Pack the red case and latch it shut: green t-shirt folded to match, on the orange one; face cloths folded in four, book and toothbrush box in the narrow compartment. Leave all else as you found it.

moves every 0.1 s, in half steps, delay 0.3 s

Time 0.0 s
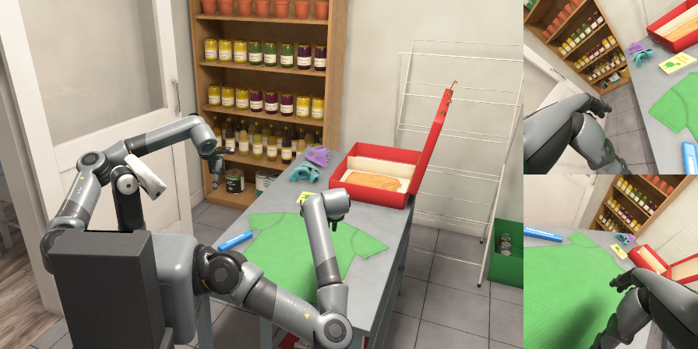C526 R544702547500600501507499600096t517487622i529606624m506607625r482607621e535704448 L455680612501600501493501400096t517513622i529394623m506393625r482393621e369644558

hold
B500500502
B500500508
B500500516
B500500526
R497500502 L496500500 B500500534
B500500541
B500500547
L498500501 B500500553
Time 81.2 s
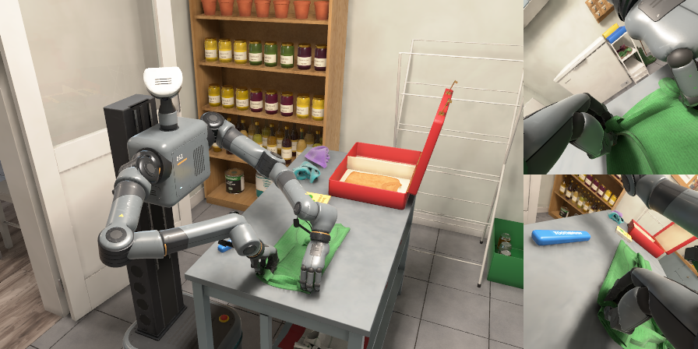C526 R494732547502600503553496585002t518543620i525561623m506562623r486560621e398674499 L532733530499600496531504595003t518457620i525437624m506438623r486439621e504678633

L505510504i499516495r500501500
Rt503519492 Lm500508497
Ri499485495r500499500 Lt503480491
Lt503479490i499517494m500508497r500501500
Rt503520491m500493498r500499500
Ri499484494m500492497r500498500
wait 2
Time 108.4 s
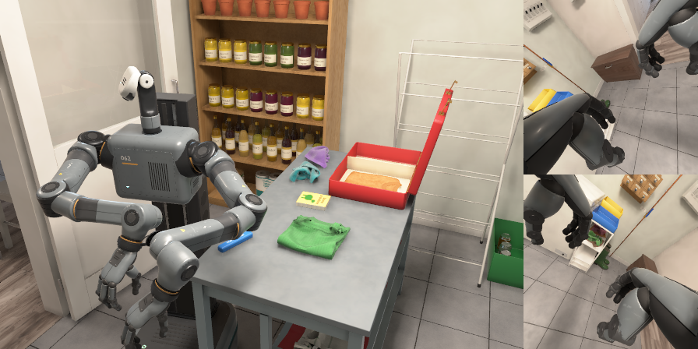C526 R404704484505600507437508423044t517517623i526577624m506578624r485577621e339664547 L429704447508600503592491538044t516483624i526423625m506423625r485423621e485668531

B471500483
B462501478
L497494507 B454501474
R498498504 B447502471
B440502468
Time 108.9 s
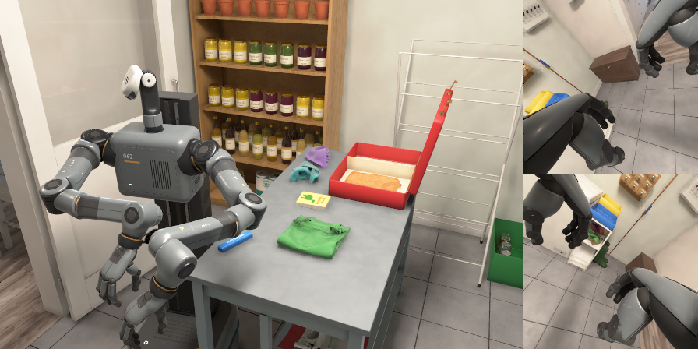C526 R402704490505600507435509425044t517517623i526577624m506578624r485577621e339664556 L426704453508600504593491536044t516483624i526423625m506423625r485423621e485668536

B436502466
B433502466
B431502464
B431502463
B434502464
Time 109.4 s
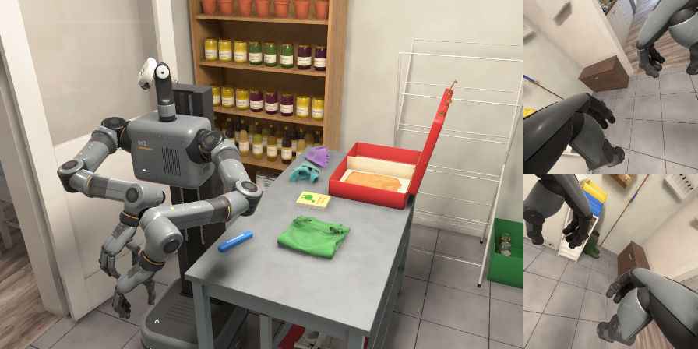C526 R394704519506600506427509433044t517517623i526577624m506578624r485577621e339664592 L414704480509600502596491525044t516483624i526423625m506423625r485423621e482668556

B437502465
B441502468
B447502472
B455501477
B463501482
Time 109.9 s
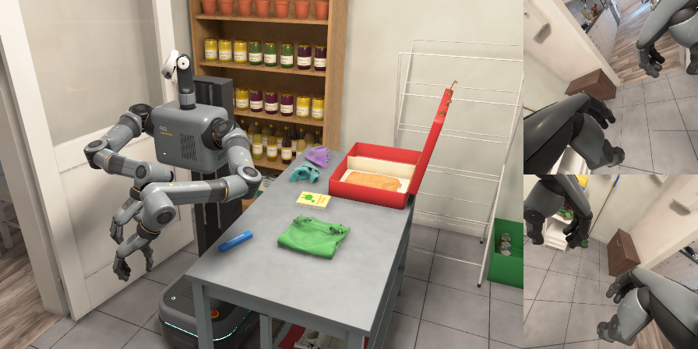C526 R391704556507600505418508443044t517517623i526577624m506578624r485577621e346664635 L405703515509600501599491512044t516483624i526423625m506423625r485423621e482668580

R501502494 L501504494 B472501486
B482501490
hold
B499501505
B501501514
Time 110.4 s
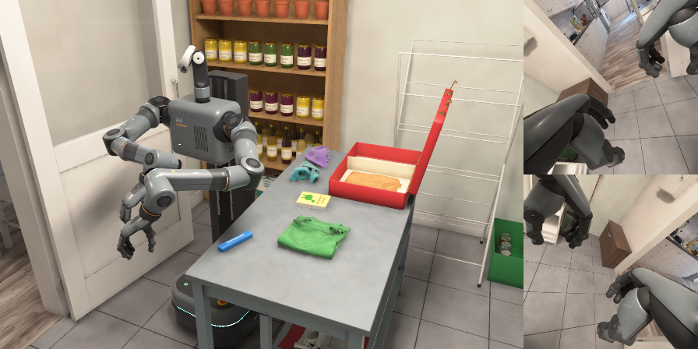C526 R391703580507600504414508450044t517517623i526577624m506578624r485577621e353664662 L401703538509600500600491503044t516483624i526423625m506423625r485423621e484668596

B500501526
R504498502 L504496502 B500501537
L507496503 B500501547
B500501555
R502502499 L502502499 B500501562
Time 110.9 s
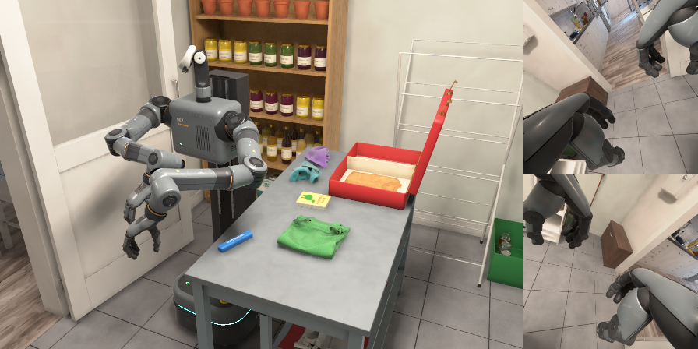C526 R396704579507600505415509448044t517517623i526577624m506578624r485577621e356664661 L407704537509600501599491506044t516483624i526423625m506423625r485423621e488668599

R502500499 B500501568
R503498501 L503498501 B499501574
B499501579
B500501581
L501500502 B500501582
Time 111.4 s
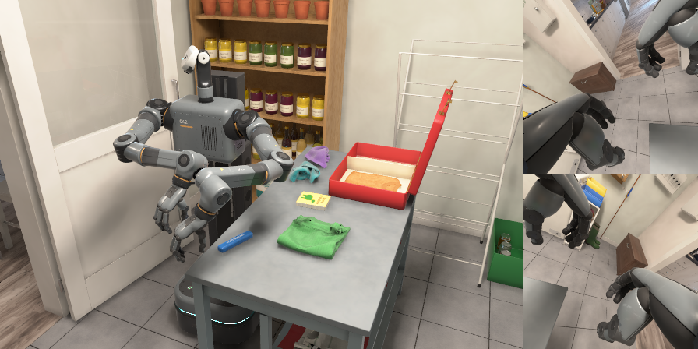C526 R426704573506600506428509431044t517517623i526577624m506578624r485577621e369664644 L446704534509600502596491527044t516483624i526423625m506423625r485423621e512668611

B499501580
B499501578
B499501574
L498498501 B500501569
B500501562
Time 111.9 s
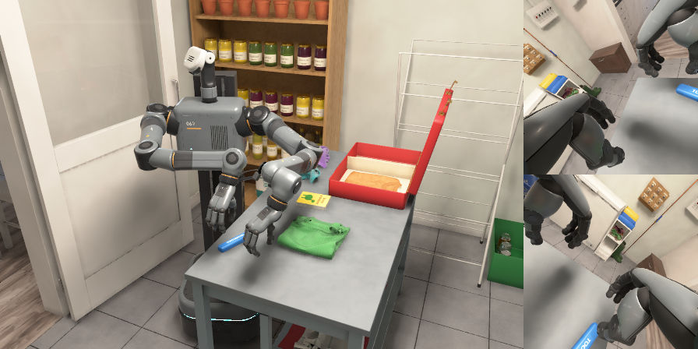C526 R469704574504600508451509413044t517517623i526577624m506578624r485577621e394664626 L500704543508600505584491554044t516483624i526423625m506423625r485423621e540668636

B499501553
R497500499 L497500499 B499501543
L496498500 B499501535
B499501525
L496500498 B499501513
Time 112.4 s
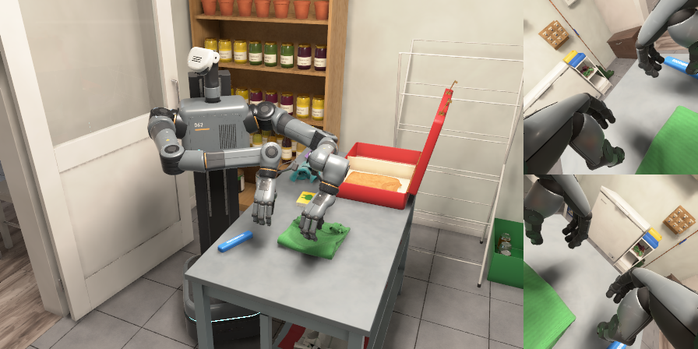C526 R503704585502600508474508404044t517517623i526577624m506578624r485577621e418664617 L541704563506600507568491573044t516483624i526423625m506423625r485423621e557668663

R496500498 L495500496
hold
hold
hold
hold
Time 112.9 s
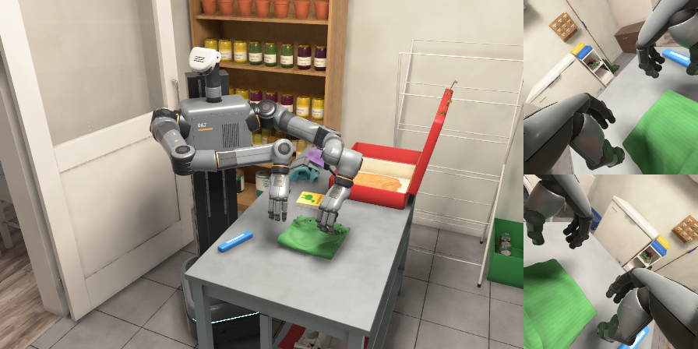C526 R513704591501600508482508402044t517517623i526577624m506578624r485577621e426664615 L552704571505600507562491578044t516483624i526423625m506423625r485423621e561668672

R501514497502500499500i500499500m500499500e498490497 L502514499502500499500i500501500m500501500
R503528493t500501500m500498500r500499500e498486497 L500528496t500498500i500501500r500501500
R503532491504500500500t500504500i500498500m500499500e499486498 L498534494503500498500t500499500
R505532492504500500500t500502500m500498500r500498500e502486499 L500534496t500498500i500502500m500502500r500502500
R503532493504500500500t500504500i500498500m500499500e503496501 L500532496502500496500t501496500i500502500
